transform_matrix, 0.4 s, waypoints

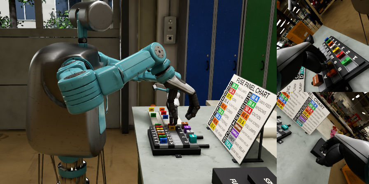R 417 -327 246, 0 0 -100, 100 1 0, 27, tips 15 26 124, 21 68 126, 4 68 125. L 453 62 85, 0 -9 -100, -1 100 -9, 12, tips 14 -34 123, 21 -60 125, 4 -61 126. Base. Camera 219 -1284 559, 6 97 -24, 100 -6 1
right matrix: -0.010 1.000 -0.002 0.417 1.000 0.010 0.002 -0.327 0.002 -0.002 -1.000 0.246; gripper: 0.027; thumb: 0.015 0.026 0.124; index: 0.021 0.068 0.126; middle: 0.004 0.068 0.125
left matrix: -1.000 -0.006 0.004 0.453 -0.007 0.996 -0.086 0.062 -0.004 -0.086 -0.996 0.085; gripper: 0.012; thumb: 0.014 -0.034 0.123; index: 0.021 -0.060 0.125; middle: 0.004 -0.061 0.126
base: 0.000 0.000 0.000

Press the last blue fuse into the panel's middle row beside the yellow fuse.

right matrix: -0.010 1.000 -0.002 0.417 1.000 0.010 0.002 -0.327 0.002 -0.002 -1.000 0.245; index: 0.021 0.067 0.126
left matrix: -1.000 -0.008 0.001 0.456 -0.008 0.989 -0.148 0.215 0.000 -0.148 -0.989 0.093; gripper: 0.013; thumb: 0.015 -0.033 0.124; index: 0.021 -0.061 0.126
